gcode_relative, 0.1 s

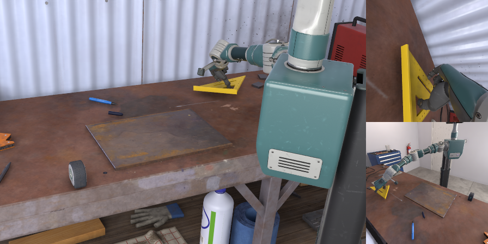R 404 -834 48, -38 -39 -84, 73 -68 -1, 39, tips 15 11 124, 15 85 125, 6 45 63, -10 42 57, -22 41 51. Camera 2 929 737, 28 -86 -44, -94 -33 6

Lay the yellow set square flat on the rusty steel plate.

G91 G1 X0.2 Y1.8 Z0.3 A0.0 B0.0 C0.0 S24.0
